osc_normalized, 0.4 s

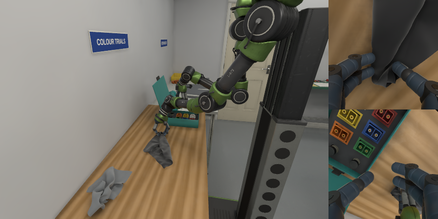R 407 -286 1063, 0 0 -100, -64 77 0, 26, tips 0 -23 145, 12 21 146, -12 21 146. L 517 -115 891, 0 0 -100, 88 47 0, 25, tips 0 22 146, 12 -20 146, -12 -20 146. Base. Camera 290 879 1494, 19 -90 -38, -98 -20 0

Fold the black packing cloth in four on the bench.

[0.000, 0.000, 0.000, 0.000, 0.000, 0.000, 0.62, 0.000, 0.023, -0.007, 0.000, -0.015, -0.004, 0.000, -0.016, -0.004, 0.006, -0.008, 0.084, 0.000, 0.000, 0.000, 0.62, 0.000, -0.008, 0.001, 0.000, 0.000, 0.000, 0.000, 0.000, 0.000, 0.000, 0.000, 0.000]
